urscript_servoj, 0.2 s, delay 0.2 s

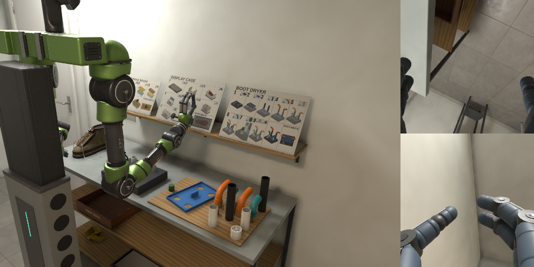R joints 1 -6 117 3 8 -3, 559 -230 1369, 36 -1 93, -93 2 36, 24, tips 0 -21 146, 12 20 147, -12 20 147. L joints 48 -20 122 -28 -111 -35, 230 477 927, 21 38 -90, -94 -18 -29, 126, tips 0 75 145, 12 -74 147, -12 -74 147. Torso joints 737. Base. Camera -609 -1021 1700, 80 50 -35, 54 -84 4
servoj([0.0162, -0.1076, 2.0356, 0.0488, 0.1463, -0.0467]) # right
rq_move(207) # right
set_thumb([0.000, -0.021, 0.146]) # right
set_index([0.012, 0.020, 0.147]) # right
set_middle([-0.012, 0.020, 0.147]) # right
servoj([0.8291, -0.3493, 2.1347, -0.4954, -1.9314, -0.6125]) # left
rq_move(0) # left
set_thumb([0.000, 0.075, 0.145]) # left
set_index([0.012, -0.074, 0.147]) # left
set_middle([-0.012, -0.074, 0.147]) # left
set_torso([0.737])
set_base([0.000, 0.000, 0.0000])

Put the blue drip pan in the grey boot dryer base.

servoj([0.0077, -0.1970, 2.1103, -0.0770, -0.4462, -0.2227]) # right
servoj([0.8282, -0.3487, 2.1341, -0.4954, -1.9320, -0.6119]) # left
set_base([0.000, 0.000, -0.0002])
